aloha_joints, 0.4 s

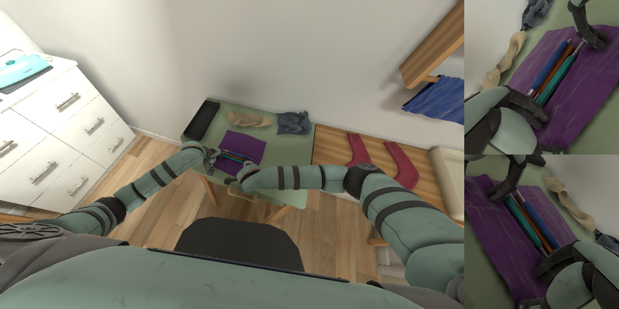R joints 56 24 -87 101 45 -98 131, 392 -8 773, -3 1 -100, 100 -3 -3, 33, tips 13 16 105, 17 63 106, 3 62 105. L joints 19 31 -36 103 43 -71 38, 438 133 773, -3 0 -100, -89 46 3, 34, tips 12 -16 105, 18 -62 105, 3 -62 105. Torso joints 288. Base. Camera 104 10 1402, 52 8 -85, 13 -99 -1
[0.337, 0.534, -0.625, 1.791, 0.757, -1.247, 0.656, 0.42, 0.012, -0.016, 0.105, 0.018, -0.062, 0.105, 0.003, -0.062, 0.105, 0.976, 0.419, -1.527, 1.755, 0.793, -1.716, 2.293, 0.41, 0.013, 0.016, 0.105, 0.017, 0.063, 0.106, 0.003, 0.062, 0.105, 0.288, 0.000, 0.000, 0.000]

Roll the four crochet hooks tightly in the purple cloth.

[0.339, 0.532, -0.627, 1.780, 0.759, -1.242, 0.651, 0.31, 0.012, -0.023, 0.105, 0.018, -0.056, 0.105, 0.003, -0.056, 0.105, 0.975, 0.419, -1.529, 1.745, 0.791, -1.702, 2.286, 0.31, 0.013, 0.022, 0.105, 0.017, 0.056, 0.105, 0.003, 0.056, 0.105, 0.287, 0.000, 0.000, 0.000]
